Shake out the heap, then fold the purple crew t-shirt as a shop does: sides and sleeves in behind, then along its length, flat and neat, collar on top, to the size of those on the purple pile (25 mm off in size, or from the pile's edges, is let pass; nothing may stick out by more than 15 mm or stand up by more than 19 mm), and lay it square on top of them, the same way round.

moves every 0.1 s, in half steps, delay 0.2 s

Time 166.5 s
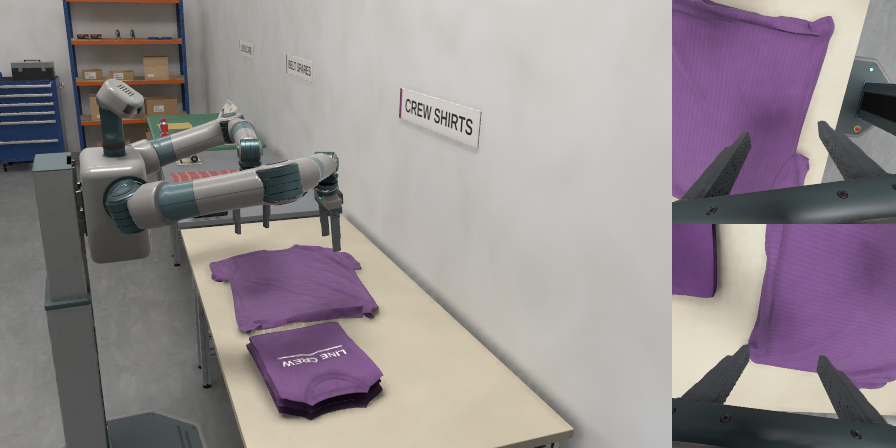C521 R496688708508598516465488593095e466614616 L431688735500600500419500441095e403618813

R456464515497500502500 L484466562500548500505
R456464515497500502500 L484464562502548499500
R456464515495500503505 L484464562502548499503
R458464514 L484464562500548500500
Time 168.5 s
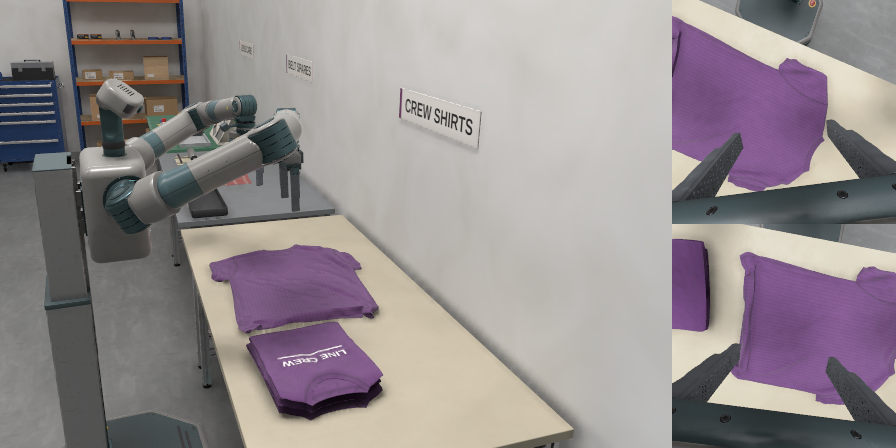C521 R463660721502600504466497594122e460592632 L421660785500600499426500568119e364614844

R458464514497500502500 L485464559502548499500e457484513
R459466513497500502500 L486466558502546499500e463492511
R463470511497502502503 L486470553500542500504e464488509
R468474509497500502500 L488474544501536502500e471484505
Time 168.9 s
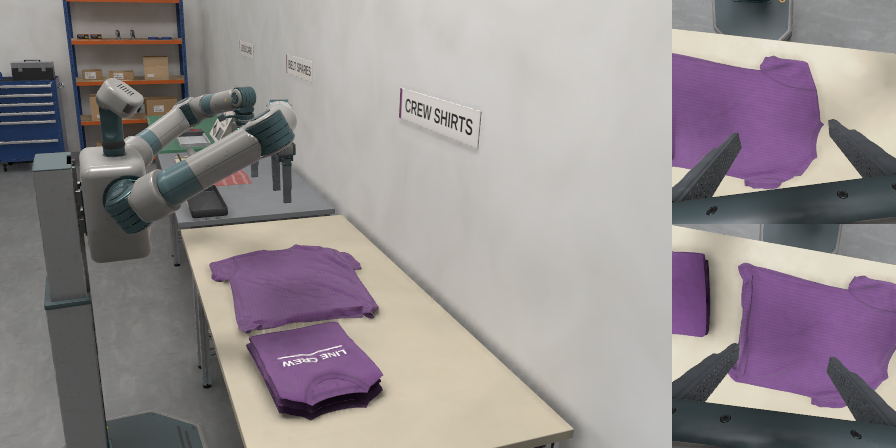C521 R457655724501600502466499594125e458588637 L418655795500600499447501585124e356610847

R474480507 L489478534501528502500e474482503
R483486503498500501500 L495486519e488488500
L498492508502508499500e496496500
hold
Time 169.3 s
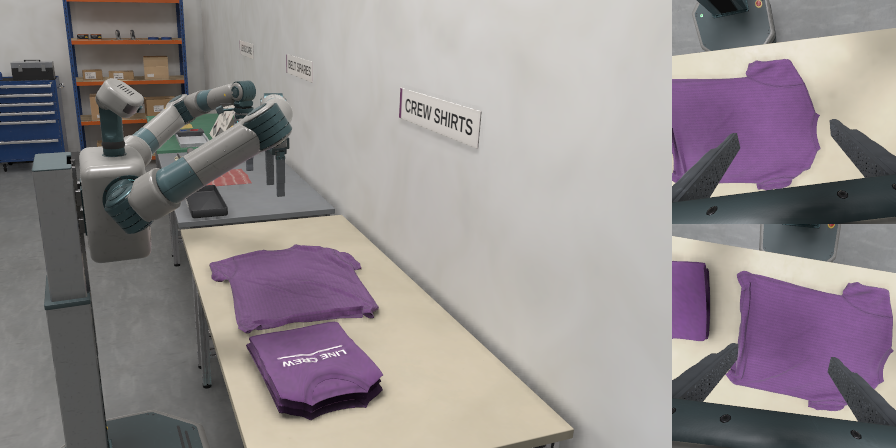C521 R452651726500600500467500594128e456584640 L417651803499600499465501594128e350608848

hold
L498498497
hold
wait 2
R499500494 L501496493
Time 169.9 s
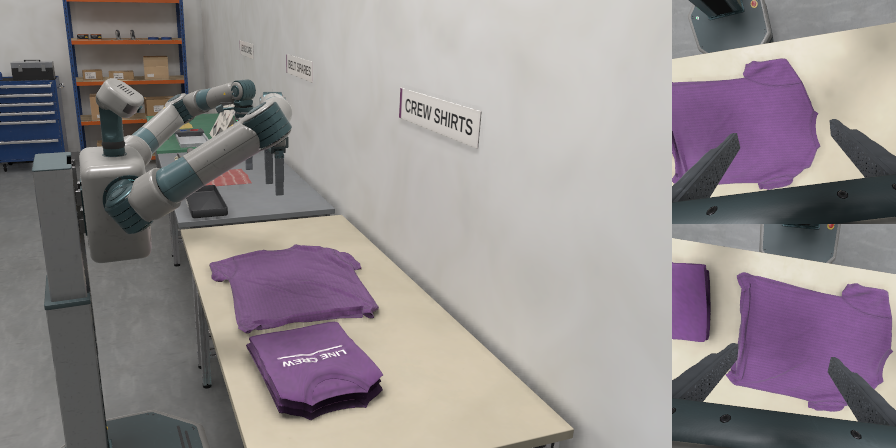C521 R451650726500600500467500594128e456584641 L417651804500600500467500594128e349607848

R501500493
hold
L499498494
hold
hold
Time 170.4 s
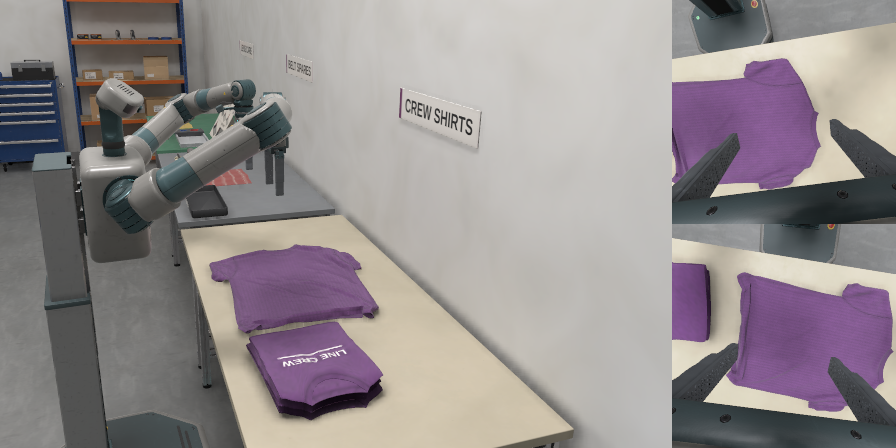C521 R451651725500600500467500594128e456584640 L417650803500600500467500594128e349607848

hold
B502502499
B510509496
B521520491
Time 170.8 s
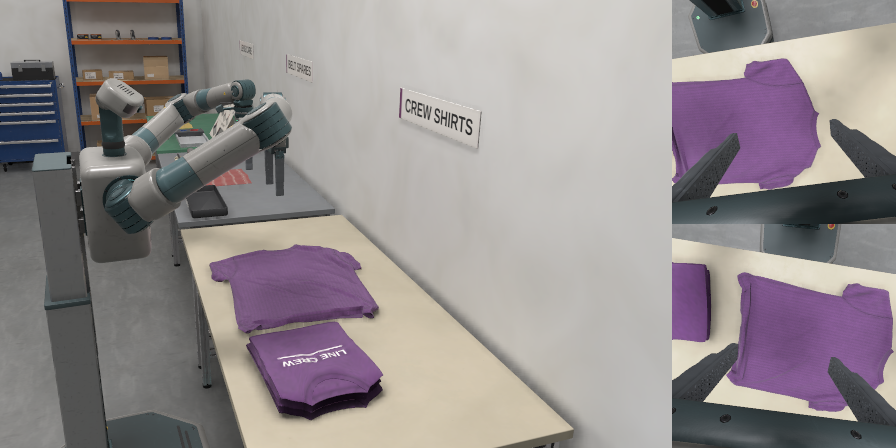C521 R451651725500600500467500594128e456584640 L417650803500600500467500594128e349607848

B532530486
B537534484
B536533485
B527525488
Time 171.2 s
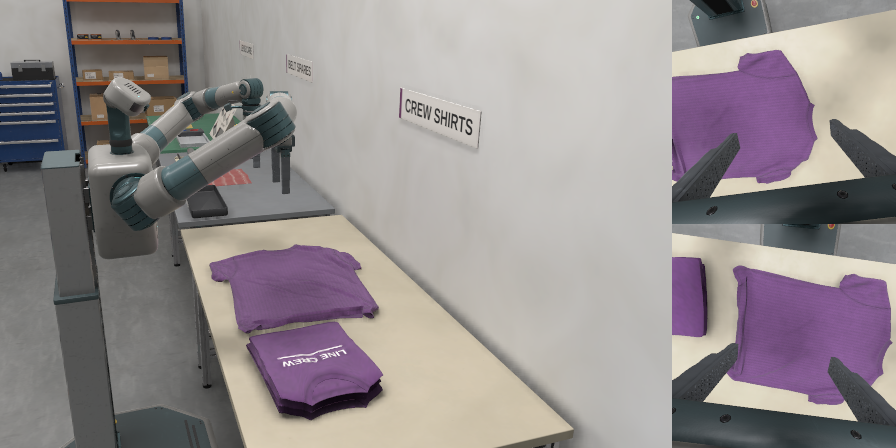C521 R458650732500600500470500595128e459584647 L425650811500600500470500595128e357607857

B514514493
hold
hold
hold
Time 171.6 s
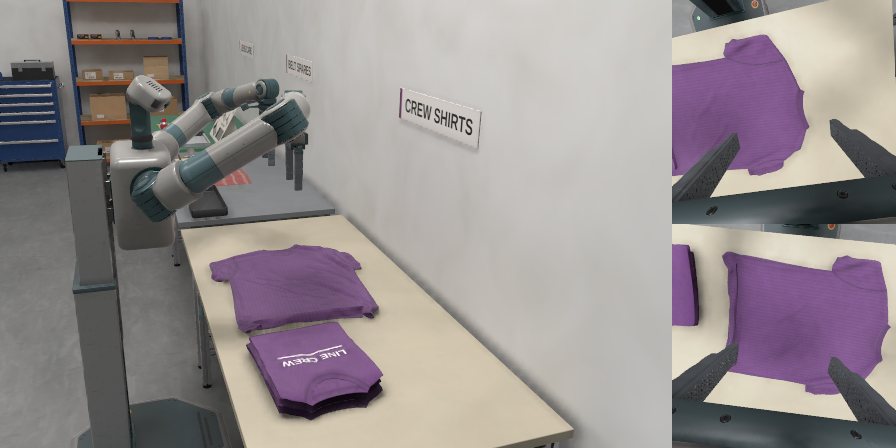C521 R465651743500600499472501596128e464584656 L435651823499600499473501596128e369607870

hold
hold
hold
L496496497
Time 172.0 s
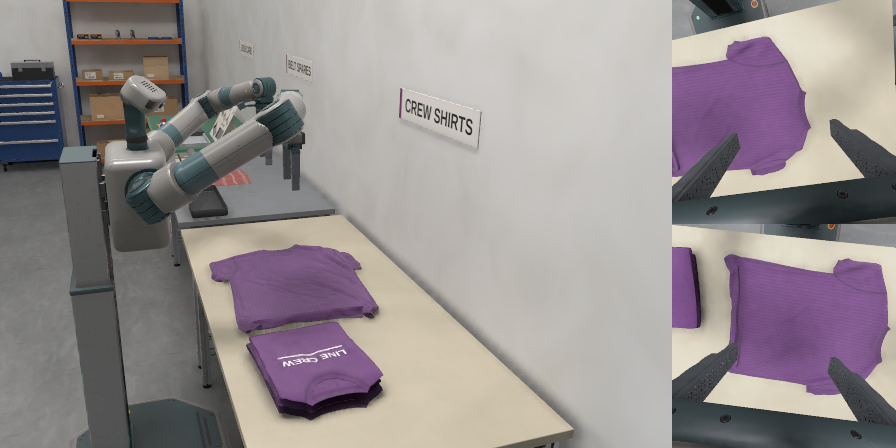C521 R464651740500600500472500596128e463584656 L434650820500600500473500596128e369607869

hold
hold
hold
hold
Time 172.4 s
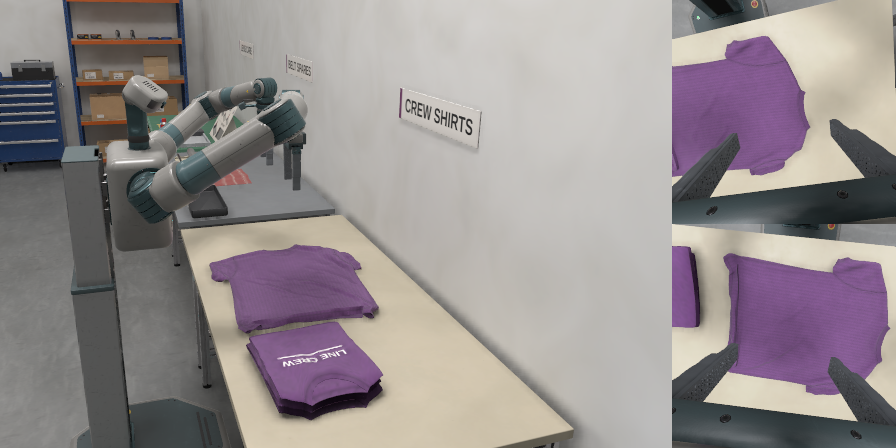C521 R464651741500600500472500596128e463584656 L434650821500600500473500596128e369607870

hold
hold
R498492497e501496502 L498490497e503494498
R498476497e501482502 L498476497e503480498
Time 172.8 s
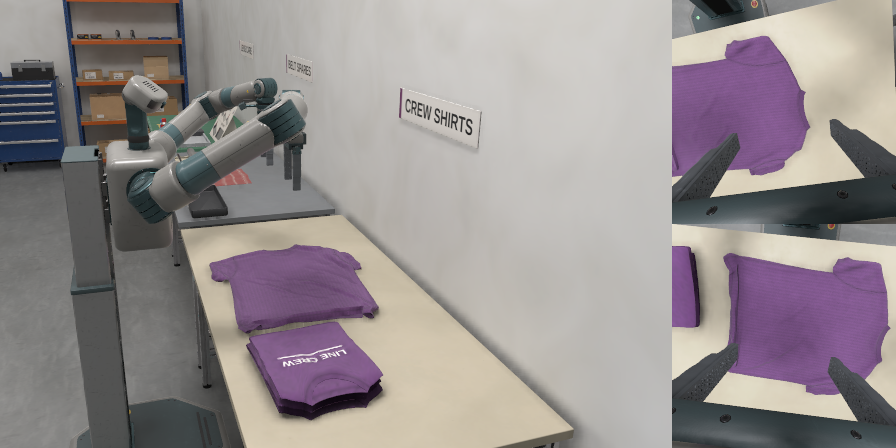C521 R464651741500600500472500596128e463584656 L434651821500600500473500596128e369607870

R498458497e501466502 L498458497e503464498
R498440497e501454502 L498440497e505452497
R496438497e502450503 L498438497e505448497
R498438497e502448503 L498438497e505446497
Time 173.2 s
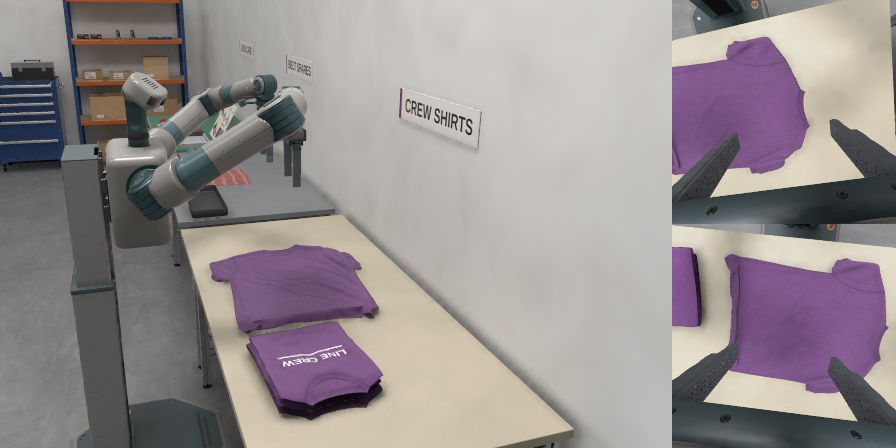C521 R464647741500600500472500596128e463581656 L434647821500600500473500596128e369604869

R498442497e502448503 L498442497e504446500
R499448498e504448503 L498446497e504448500
R499460498e506456503 L498460497e504454503
hold
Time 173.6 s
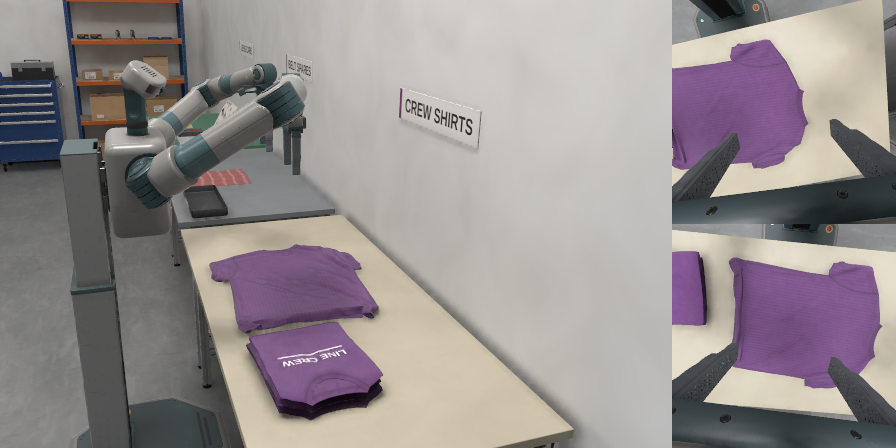C521 R464637741500600500472500596128e463572656 L434637821500600500473500596128e369596869

L499490498
R498498497
hold
hold
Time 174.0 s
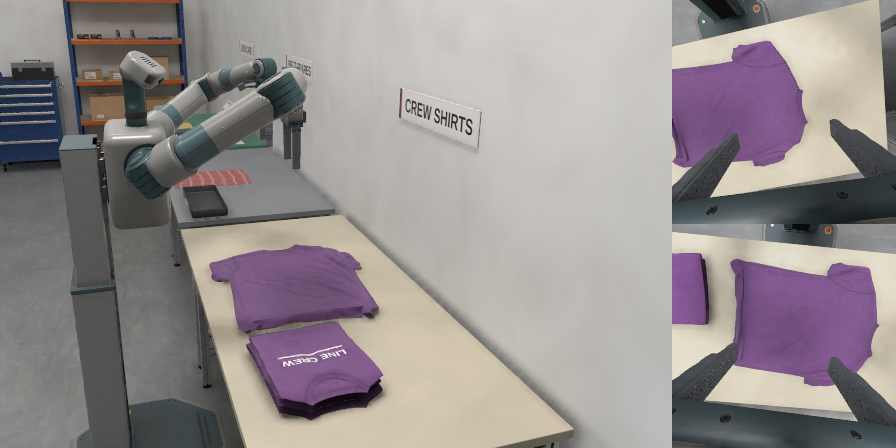C521 R464633741500600500472500596128e464566656 L434633821500600500473500596128e369590870

hold
R501512486 L508510498
R508528473 L522526502501500497493
R514550456 L542550506501498497500
R520568441500498500500 L558564509502498495493
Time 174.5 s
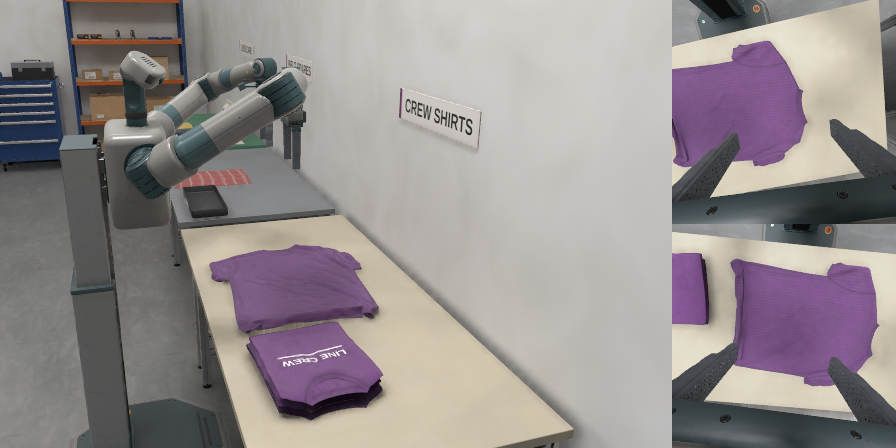C521 R464633741500600500472500596128e464566656 L434633821500600500473500596128e369590870

R525582429e519548435 L569578509502498495500
R525590422e517554428 L573586512503498494494
R526594419500498500500e515558428 L576590513503498494500
R525596417e513562424 L577592515502498492495
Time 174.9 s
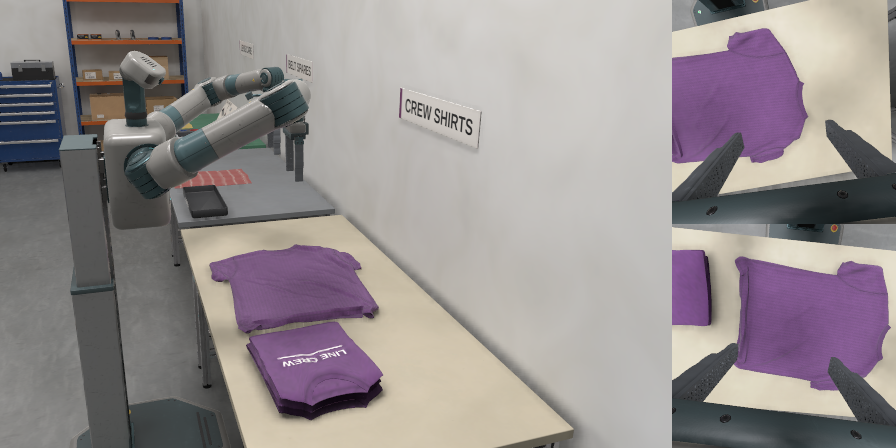C521 R467643733500600500472500596128e466573648 L443643823502600500472500596116e373595869

R525596417500498500500e509564426 L579592515502498492500
R527596416500498500500e506562428 L579594515502498492495
R526596419 L579594515504498491500
R526596419500498500500 L579594515504498491494
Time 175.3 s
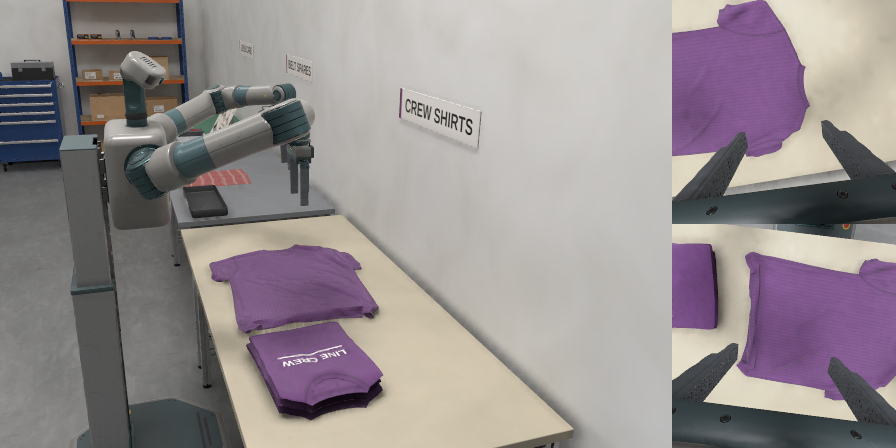C521 R472659720500600500471500596128e468582636 L455658825505600501471500596105e380602868

R526596419500498500500 L579592515504498491500e548546480
R526596419 L579594515502498492495e553546475
R526596419500498500500 L579592515502498492500e549542473
R526596419e487564439 L579594515502498492495e552548471
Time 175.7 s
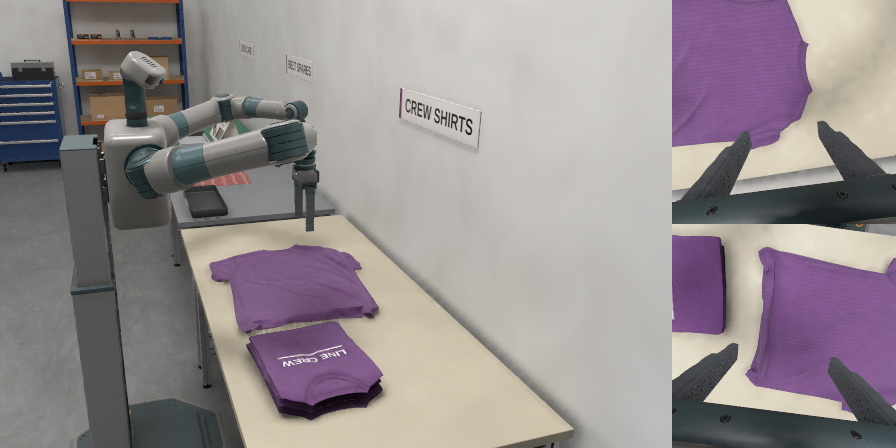C521 R476675707500600500469500595128e468592624 L469673828508600503470500595094e388609866

R526596419499498498500e485562440 L580592517502498492500
R526594419499498498500e484554447 L579590515502498492495
R525592422 L575588515502498492500
R522586428500498500500 L570584514502498492500
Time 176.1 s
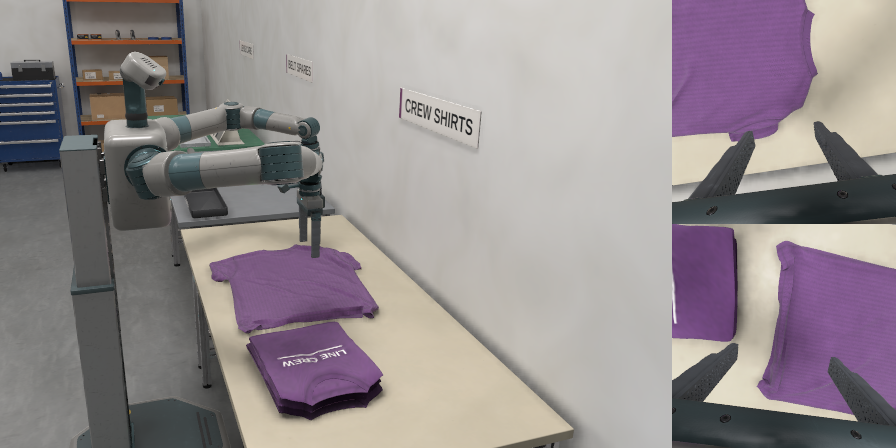C521 R481691694500600500468500595128e466603613 L482689830511599504469500595084e396616861

R520570441 L558568514502498492500
R515556453 L545552511
R507534471 L527530508502498495500
L514514504503498496497
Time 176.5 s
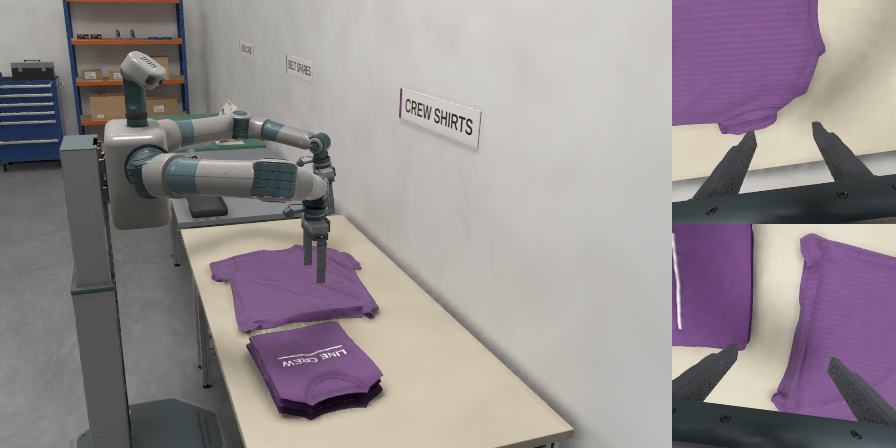C521 R485706682499600500467500595128e463611605 L494703833514599505468500595079e403624855

R498502497 L503504501501500497500
hold
hold
hold
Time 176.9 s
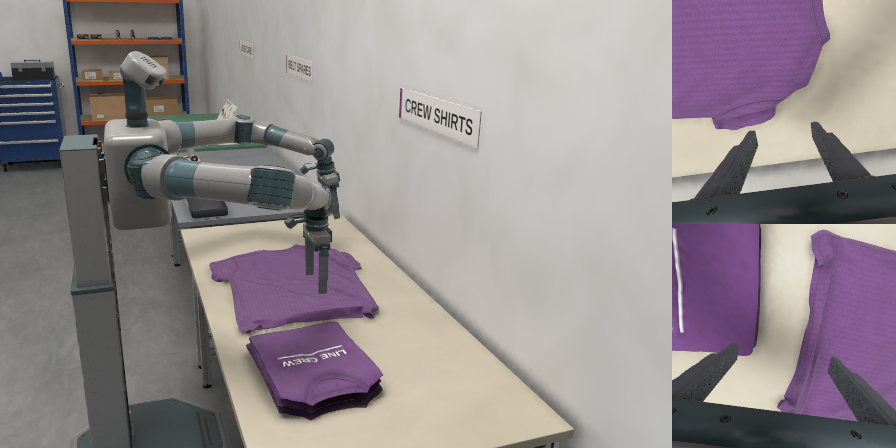C521 R486710679500600500467500595128e462613602 L498707833516598506467500594076e405627853

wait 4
R497498504 L497496504
hold
R497498504
L497498502
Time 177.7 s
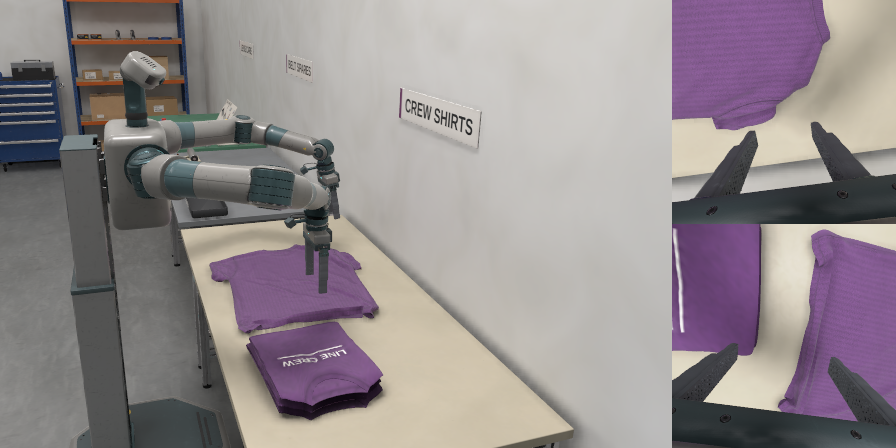C521 R487710679500600500467500595128e462613602 L498707833517598506467500595076e405627854

hold
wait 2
R497500502500506500500 L499500498
R496506505500514500500 L501504497500500500497
R495512507500524500500 L504508495
